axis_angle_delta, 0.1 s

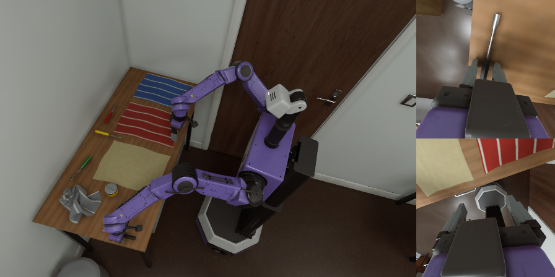R 489 10 316, 0 0 -100, 0 -100 0, 94. L 520 535 136, 0 0 -100, 17 -99 0, 36. Base. Camera 211 710 1365, 10 -57 -82, -92 -36 14

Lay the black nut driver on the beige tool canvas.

right position: 0.0 0.0 0.0
left position: 0.1 0.0 -0.1; rotation: -0.45 -0.89 -0.03 0.3
